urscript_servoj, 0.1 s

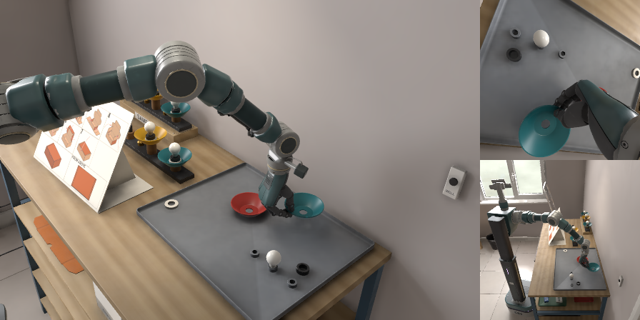R joints 45 113 -125 59 -15 47 1, -65 -778 64, -4 -61 -79, 5 79 -61, 0, tips 15 42 123, 23 52 125, 6 52 125, -10 41 57, -22 41 52. Torso joints 789. Base. Camera -832 -208 787, 75 -41 -52, -46 -89 3
servoj([0.7817, 1.9689, -2.1847, 1.0292, -0.2660, 0.8286, 0.0118])
rq_move(255)
set_thumb([0.015, 0.042, 0.123])
set_index([0.023, 0.052, 0.125])
set_middle([0.006, 0.052, 0.125])
set_ring([-0.010, 0.041, 0.057])
set_little([-0.022, 0.041, 0.052])
set_torso([0.789])
set_base([0.000, 0.000, 0.0000])

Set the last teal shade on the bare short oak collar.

servoj([0.7344, 2.0030, -2.1222, 1.0509, -0.2855, 0.8498, 0.0238])
rq_move(254)
set_thumb([0.024, 0.092, 0.083])
set_index([0.016, 0.025, 0.107])
set_middle([0.004, 0.026, 0.105])
set_ring([-0.010, 0.043, 0.056])
set_little([-0.021, 0.041, 0.051])
